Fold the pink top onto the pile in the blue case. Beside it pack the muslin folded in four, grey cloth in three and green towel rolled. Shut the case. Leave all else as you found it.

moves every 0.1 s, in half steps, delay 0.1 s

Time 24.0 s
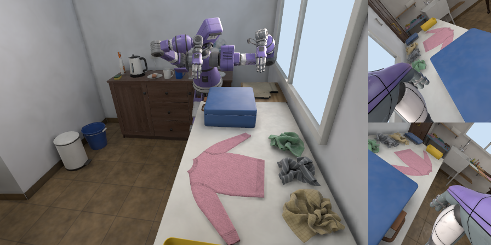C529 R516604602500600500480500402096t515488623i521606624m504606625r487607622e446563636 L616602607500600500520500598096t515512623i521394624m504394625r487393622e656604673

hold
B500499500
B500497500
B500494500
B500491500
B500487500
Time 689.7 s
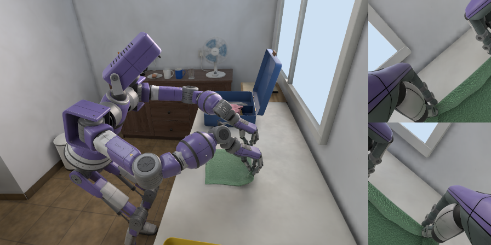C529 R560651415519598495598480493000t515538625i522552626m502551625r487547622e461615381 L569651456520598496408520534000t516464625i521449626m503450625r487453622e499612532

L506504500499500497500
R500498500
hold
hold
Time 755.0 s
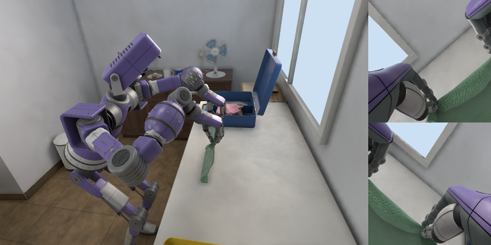C529 R523618424508600498599492492000t515537625i521552626m502550625r488547621e452598369 L532618465508600499407508535000t519457623i521444626m504451623r488452622e497594546

R545538489501500503500 L545538491499500504500
R545540491501500503500 L545538491501500504500
R545538491501500504500 L545538491
R545540489501500504500 L545540491501500504500
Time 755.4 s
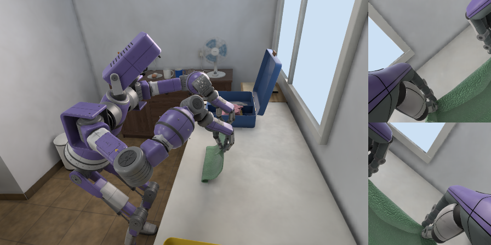C529 R532627422505600499600495492000t515537625i521552626m502550625r488547621e455601371 L541627463505600499406505535000t519457623i521444626m504451623r488452622e498598543

R543540488501500504500 L543540490501500504500
R543540488501500504500 L543540490500500506500
R543538490502500507500 L543540490502500507500
R543540490502500507500 L545540491502500507500
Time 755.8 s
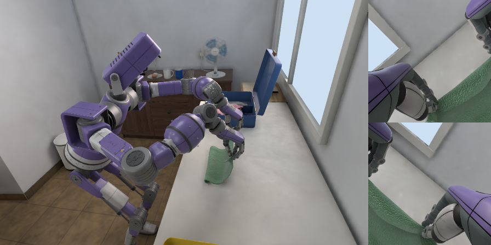C529 R541635419501600500600499492000t515537625i521552626m502550625r488547621e459605375 L550635461500600500406500535000t519457623i521444626m504451623r488452622e499602538

R545540491502500507500 L545542491502498507500e505508470
R543542490502500507500 L542542492500498506500
R543542490502500507500 L540540492500500506500
R543542490501500509500 L543544490501500509500
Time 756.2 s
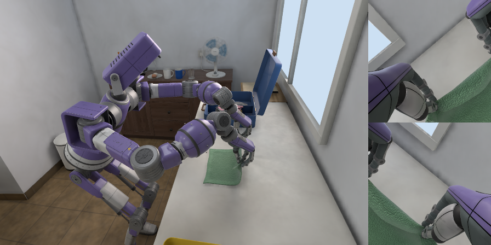C529 R550644418495600502600505493000t515537625i521552626m502550625r488547621e463607382 L558644459494600501406494534000t519457623i521444626m504451623r488452622e500604531

R543542490501500509500 L543542490503500509500
R541544490501500509500 L541544490503500511500
R538542491501500511500 L538542493503500511500
R531534493501500509500 L531536495501500509500
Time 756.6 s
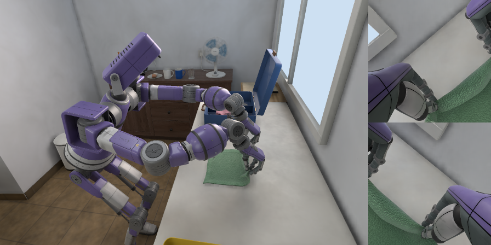C529 R558653416487599503599513493000t515537625i521552626m502550625r488547621e470609392 L567653457486599503407485534000t519457623i521444626m504451623r488452622e500606520

R523526495502500507500 L524528497500500506500
R512516495 L513516498501500503500
hold
hold
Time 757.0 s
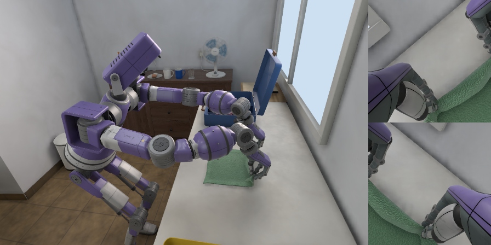C529 R561656415484599504598517493000t515537625i521552626m502550625r488547621e472609398 L570657456483598504408482534000t519457623i521444626m504451623r488452622e500607513

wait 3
R501500498
hold
R501498498
hold
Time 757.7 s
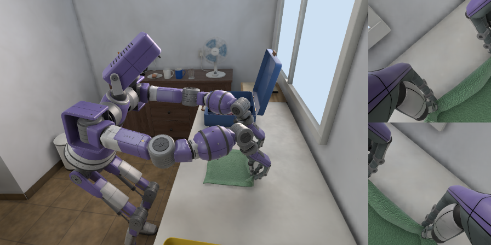C529 R561656415484599504598516493000t515537625i521552626m502550625r488547621e472609398 L570657457483598504408483534000t519457623i521444626m504451623r488452622e500607514

hold
hold
R507506498498500493500 L509502497499500491500
R513510498496500486500 L518506495495500484500
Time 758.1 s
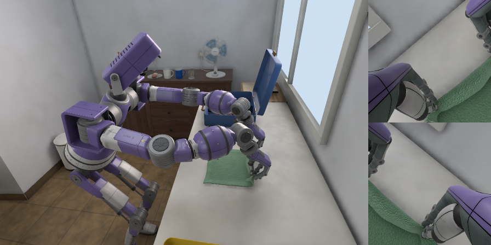C529 R561656415484599504598516493000t515537625i521552626m502550625r488547621e472609398 L570657456483599504408483534000t519457623i521444626m504451623r488452622e500607514

R518512497496500486500e498502493 L521508494497500484500
R520510496497500491500e504498508 L522510496499500491500
R521506494498500493500 L520508496498500493500
R518508495500500494500 L518508497498500493500
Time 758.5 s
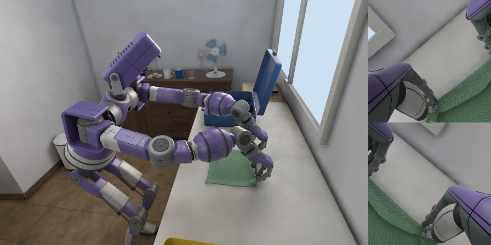C529 R566658414493600501599507492000t515537625i521552626m502550625r488547621e472610398 L575658455493600501406493535000t519457623i521444626m504451623r488452622e500609513

R518508497498500493500 L518508497498500493500
R516508497498500493500 L516506497498500493500
L509504497
R504502499 L504502499
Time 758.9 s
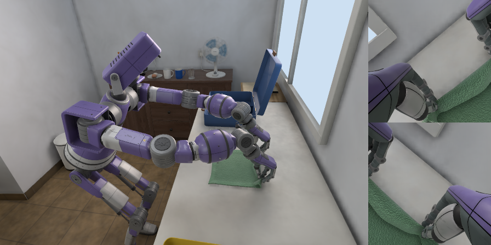C529 R569660413497600500600503492000t515537625i521552626m502550625r488547621e473610400 L578660454497600500406497535000t519457623i521444626m504451623r488452622e499609511

hold
hold
hold
R496504499499500491500 L497504501500498492500
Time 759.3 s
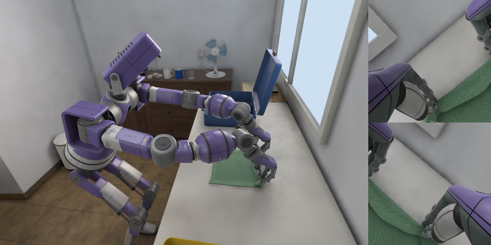C529 R570660413497600500600503493000t515537625i521552626m502550625r488547621e473610401 L579660454497600500406498535000t519457623i521444626m504451623r488452622e499609511

R494506498497500484500 L494508500499498483500
R494508498496500480500 L493510502496500480500
R493508502496500480500 L493508502495500482500e501510542
R489508503496500480500 L491506503496500480500
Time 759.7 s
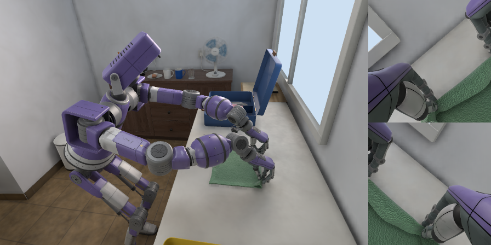C529 R569661413510599497599489493000t515537625i522553626m502550625r488547621e468615392 L578661455510599498406510534000t519457623i521444626m504451623r488452622e499613520

R485504502496500480500 L487504502496500480500
R484502503496500480500 L482502503496500480500
R484502503496500480500 L484502503496500480500
R484502503496500480500 L486502504496500480500
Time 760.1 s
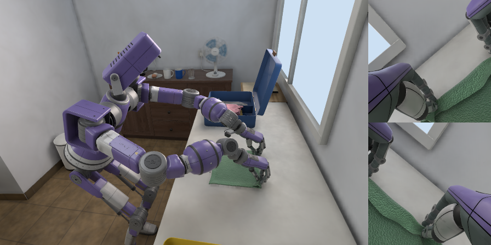C529 R566662414525597494596475493000t515537625i522553626m502550625r488547621e463619385 L575662455525597495409525533000t519457623i521444626m504450623r488452622e498616528

R484502503495500482500e478514476 L484502503495502482500
R487500502495500482500 L484500503495502482500
R487500502497500482500 L486500504497500482500
R491500501497500489500 L491500501497500489500
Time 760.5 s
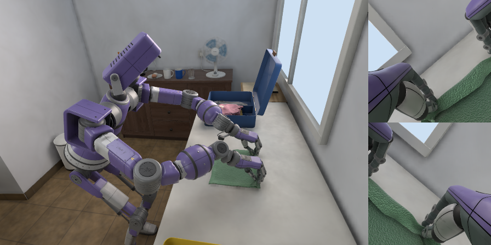C529 R564661414538592492592462494000t515538625i522553626m502550625r488547621e458623381 L573661456538592492414538533000t519457623i521444626m504450623r488452622e497620534

hold
hold
hold
R499496502499500489500 L499496502497500489500
R497492503497498476500 L499492502495500475500
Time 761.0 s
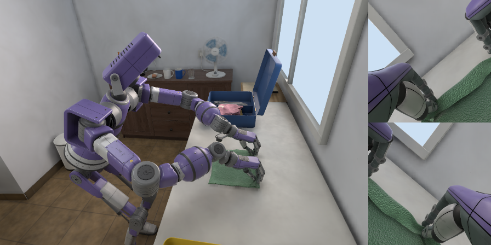C529 R564661414540591491591459494000t515538625i522553626m502550625r488547621e457624380 L572661456540591492415541533000t519457623i521444626m504450623r488452622e496621535

R497492503495498469500 L497492503492500470500e489526515
R497492501493500469500 L497490501493500469500e488526513
R498496499492500470500 L497496501493500469500e487528508
R496498499492500470500 L497500501494500471500
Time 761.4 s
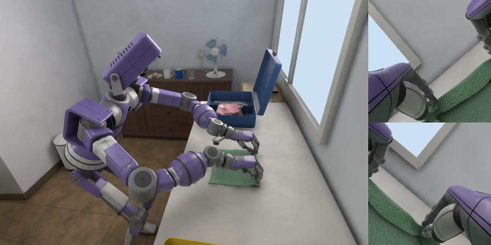C529 R564659415558580488581441497000t515538625i522553626m502550625r488547621e452631379 L573659456559580488425559530000t519457623i521443626m504450624r488452622e493627538

R496500501494500471500 L497502501494500471500
R496502501494500471500e482536509 L497500501494500471500i498524489
R497502501494500471500 L496502501494500471500
R497502501494500473500 L496500501494500473500
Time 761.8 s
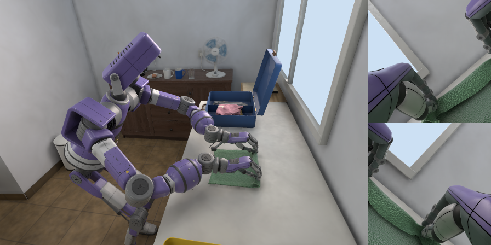C529 R563659415573566485567426500000t515538625i522553627m502550625r488547621e448639381 L572659456574566484439575528000t519456623i522443626m504450624r488452622e490634538

R498502499495500482500 L498500499495500484500
hold
R500498500
L500502500
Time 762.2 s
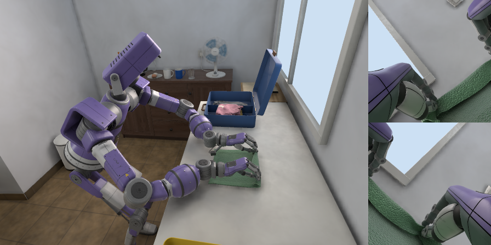C529 R563658415580558483559419502000t515538625i522553627m502550625r488547621e447642382 L572658456580558483447581525000t519456623i522443626m504450623r488452622e489636538

hold
hold
R498502499501502503500 L498502499501500503500
R497504501500502506500 L494504500503500505500
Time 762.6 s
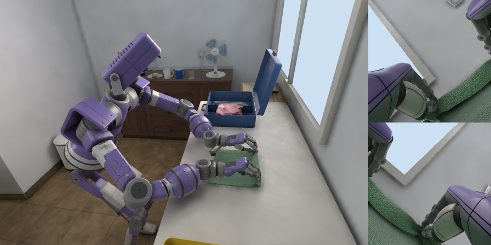C529 R563659415580558483559419501000t515538625i522553627m502550625r488547621e447642382 L572659456580558483447581525000t519456623i522443626m504450623r488452622e489636538

R496506501500500508500 L494506500503500505500
R496506501502500507500 L494508500502500507500
R493506502503500505500 L493506502
R491506501501500504500 L491506503501500504500
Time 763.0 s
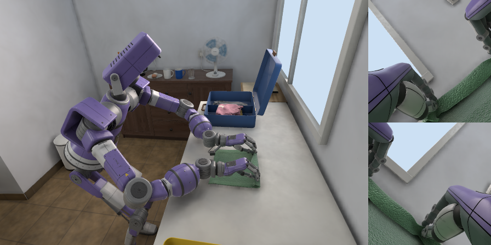C529 R562660415577562483563422500000t515538625i522553627m502550625r488547621e447641382 L571660456577562484443578527000t519456623i522443626m504450623r488452622e489636538

R489506501500500506500 L491506503501500504500
R489506501 L491506501500500506500
R491504503501500504500 L491504503501500504500
R489504503 L489502503501500503500
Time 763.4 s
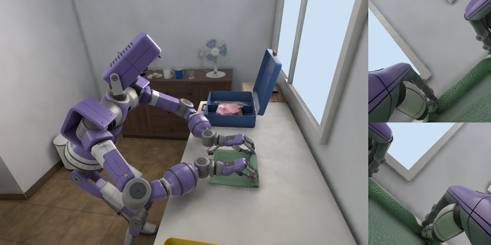C529 R560661415575565483565424500000t515538625i522553627m502550625r488547621e446641380 L569661456575564484441576527000t519456623i522443626m504451623r488452622e488636540

R489500503501500503500 L489502503501500503500
R489502501 L489502501
R493500502 L493500502
hold
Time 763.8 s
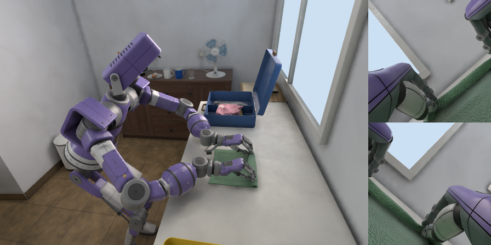C529 R558662416573566484567425499000t515538625i522553627m502550625r488547621e445641379 L567662457574565484440575528000t519456623i522443626m504451623r488452622e488636541

R500500500 L500500500
hold
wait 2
R496500501499500504500 L495500503501500504500
R489500503500500506500 L489500503501500509500
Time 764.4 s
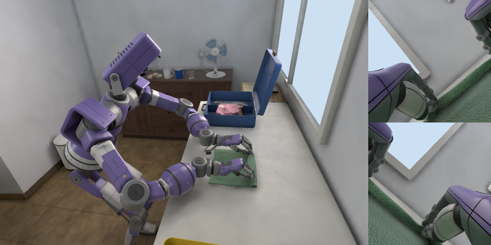C529 R557662416573566484567426499000t515538625i522553627m502550625r488547621e445641379 L566662457574566484439575528000t519456623i522443626m504451623r488452622e488636541

R486500504502500507500 L486500504501500509500
R487500502501500509500 L489500503501500509500
R494500500503500518500e510474487 L495500503503500518500e511478504
R500498500506500527500 L500498500506500527500
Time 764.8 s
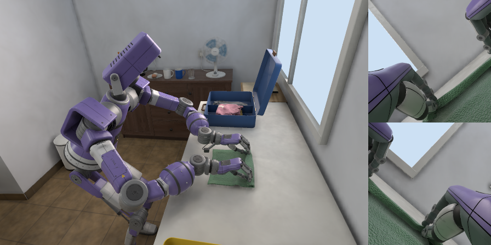C529 R555662417569571484571430499000t515538625i522553626m502550625r488547621e444640378 L564662458569571485434570528000t519456623i522443626m504451623r488452622e488635543

R504496499509500532500 L503496499507500531500
R504496499507500531500m503489494 L503498499507500531500
R503498499504500520500 L503498499504500520500
R500500500501500509500 L500498500
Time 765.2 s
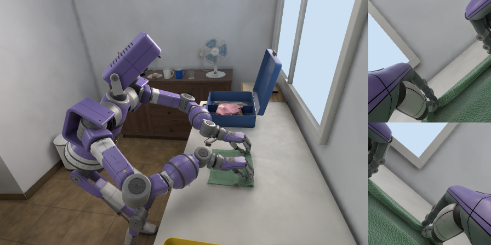C529 R555662417552585488585447496000t515538625i522553626m502550625r488547621e449632376 L564662458552585489421552531000t519456623i522443626m504451623r488452622e492627542

hold
hold
hold
R500500500504498514500t505538481i497475488m503490495r499501501 L503500499503500516500t500472485i497523490
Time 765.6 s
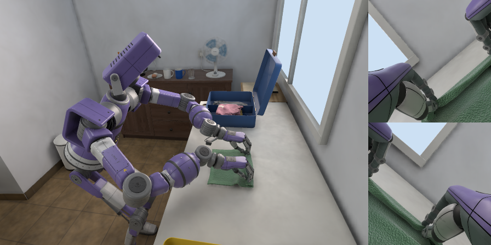C529 R555662417551585488585448495000t515538625i522553626m502550625r488547621e449631376 L563662458551585489421552531000t519456623i522443626m504451623r488452622e492627542

R503498499508498530500t503525489i498486494m503497497r499506501 L504498499508500530500t498484492i498514494m501500499r500495500
R503496499508500536500t501505497i499502499m501506499r500511501 L504494499510500537500t496502500i499502498m500492502r500492500e521454481
R502498501507500538500t500495499i500509500m501510499r500509500 L504498501509500538500t496511501i499496499m500489502r500488501
R502498501507500538500t500493500i500510500m500509500r500508499 L504498501507500538500t495513502i499497499m500488503r500491500
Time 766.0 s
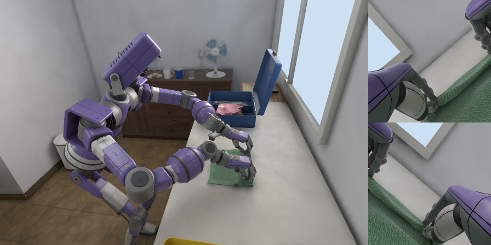C529 R554662417534594492594466494002t515539624i521556626m504555625r487555622e453626376 L563662458534594493412534533000t519457623i522441626m504447624r488446621e495622540

R503498499510500537500t500492500i500506498r500505499e533462516 L503500499508500536500t496512501m500492501
R502498501508500530500t500497501i500501499m500501501r500504500 L501498498508500530500t499504501m500498500
R502498501505500523500i500498499 L499498497505500523500t500499500
R499500502t500501500i500498500m500499500 L500498500502500513500t501498500
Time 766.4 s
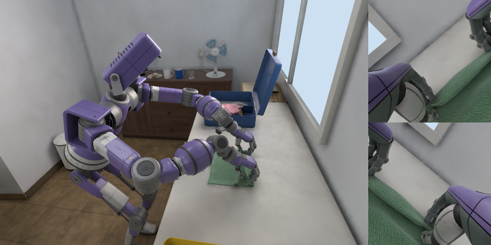C529 R554662417509600498599491493015t515532625i521562625m504562626r487561621e460618381 L563662458509600499407509535016t514469624i521439625m504438625r488439621e498615533

R500500500501500504500i500499500 Lm500501500
L500500500
R500500500
hold
hold
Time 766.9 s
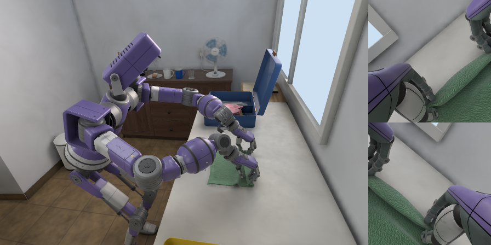C529 R554662417507600498600493493014t515532624i521561625m504561625r487562622e461618381 L563662458506600499406506535014t515468624i521439625m504439625r488439621e498615532

R503502499501500504500t500497500i500503500m500503500r500503500 L502502501501500504500t500503500i500497500m500497500r500496500
R504502499501500509500t500491500i500508500m500509500r500509500 L504502501502500507500t500509500i500491500m500491500r500491500
R506500500503500509500t500486500i500513500m500514500r500514500 L504500499501500509500t500514500i500486500m500486500r500489500
R504498499502500507500t500488500i500513500m500514500 L504500499501500509500t500512500i500488500m500488500r500489500
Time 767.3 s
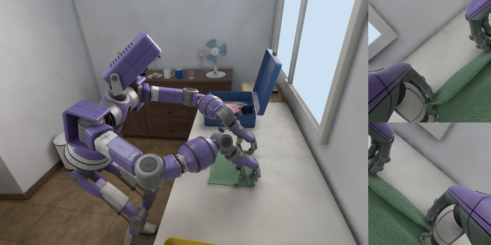C529 R554662417503600499600497493025t515527624i521567625m504567625r487568622e462617382 L563662458503600500406503535026t515473624i521433625m504433625r488432621e498615531

R504498499502500507500i500510500m500508500r500507500 L504500499502500507500r500492500
R504500499502500507500i500507500m500503500 L504500499502500507500
R505502497501500511500 L506502500501500509500
R507504498502500513500t500499500 L507502498502500513500
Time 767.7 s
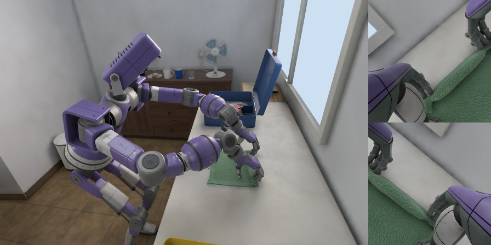C529 R555662417498600501600502493046t515517624i521579625m504577625r487577622e463616384 L564662458497600501406497535044t515483624i521423625m504423625r488423621e499614529

R509504499502500513500i500498500 L507502498502500513500
R507504498503500511500 L507502498503500511500
R507504498503500511500i500497500 L507504498503500511500
R506506500503500509500i500497500 L507504498503500509500
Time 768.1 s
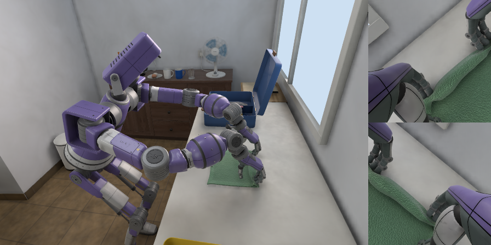C529 R556662416487599503599513493045t515517624i521578625m504576625r487577622e467614390 L565663457487599503407487535045t515483624i521423625m504423625r488423621e499612522

R504506499500500506500
Rm500502501
hold
Ri500500501m500503502
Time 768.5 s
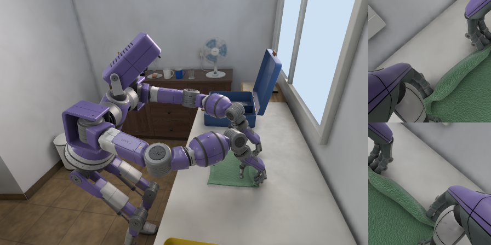C529 R557662416485599503599515493044t515517624i521576625m504575625r487577622e469613392 L565663457485599504407485534044t515483624i521423625m504424625r488423621e500612520

Rm500504502 Lm500499500
L502502501499500502500
Lm500499501
Rm500505501 Lm500499501
Ri500500499
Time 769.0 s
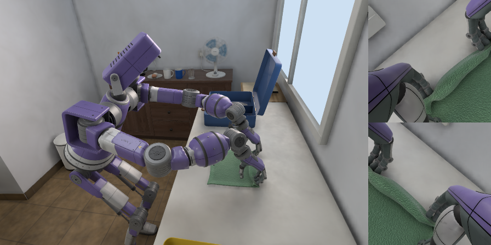C529 R557662416485599503599515493044t515517624i521576626m504575625r487577622e469613392 L565663457484599503407484534045t515483624i521423625m504424625r488423621e500612520

Lm500498500
hold
hold
R496504499502502501500 L498500499501500498500
R494502500503502499500 L496496499
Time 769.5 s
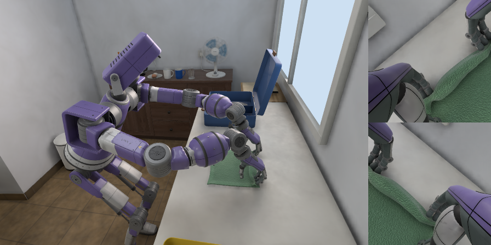C529 R557662416485599503599515493046t515517624i521577625m504578625r487577622e469613392 L565663457484599503407484534045t515483624i521423625m504423625r488423621e500612520

R494500500501500498500 L496494499499500496500e500494513
R494500500499500497500 L494494498m500499501e500492515
R489500503m500500501 L489496503m500501500
R482500503 L484498503
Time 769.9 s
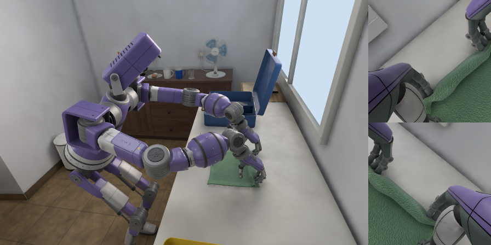C529 R555662416487599503599513492047t515517624i521577625m504579626r487577622e467614389 L564662457487599503407487534046t515483624i521423625m504422626r488423621e500611523

R480500504m500499500 L482500505
R480502504i500500501 L480500504500500500500
R480500504 L480500504
R482500505m500499500 L482498503
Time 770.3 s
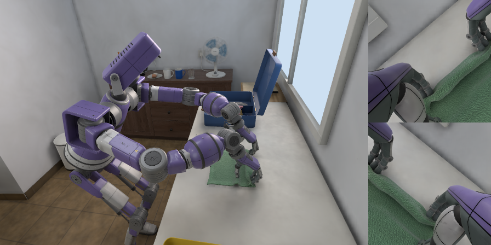C529 R552662417487599503599513492046t515517624i521577625m504578626r487577622e465615387 L561662458487599503407487534045t515483624i521423625m504423625r488423621e499611526

Ri500500499 L489500503
R496500501m500499499
hold
R500500500
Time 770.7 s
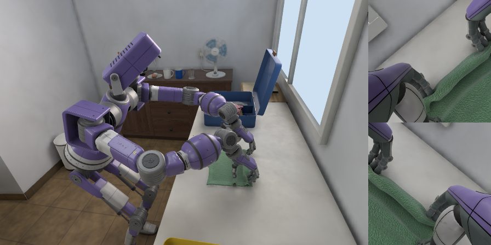C529 R549662418487599503599513492046t515517624i521577625m504577625r487577622e464615385 L558662459487599503407487534045t515483624i521423625m504423625r488423621e499612528

hold
Rm500499500
hold
R504496499501500498500e501490498 L503496499
R506490500499500497500 L506492500499500497500
R507488498 L506490500
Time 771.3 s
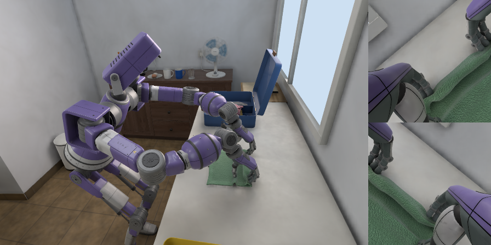C529 R550661417488599503599512492045t515517624i521577625m504576625r487577622e464614385 L559661458488599503407488534045t515483624i521423625m504423625r488423621e499611528

R506492500m500501500 L506492500
R509494499499498497500 L507492498499500497500
R509494499499498496500 L509494497499500496500
R509494499500500494500 L509494499499500496500
